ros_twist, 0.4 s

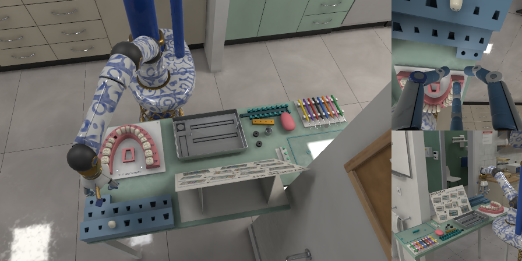R 586 -238 139, -4 -9 -100, -41 -91 10, 33, tips 0 -25 147, 22 13 146, -21 12 147. Base. Camera 936 14 1030, -48 11 -87, 21 98 0

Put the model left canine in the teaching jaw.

twist: {linear: {x: 0.218, y: 0.025, z: 0.044}, angular: {x: -0.46, y: 0.00, z: 1.78}}
gripper: {position: 0.034}
thumb: {thumb_x: 0.000, thumb_y: 0.000, thumb_z: 0.000}
index: {index_x: 0.000, index_y: 0.000, index_z: 0.000}
middle: {middle_x: 0.000, middle_y: 0.000, middle_z: 0.000}
cmd_vel: {linear: {x: 0.000, y: 0.000}, angular: {z: 0.000}}
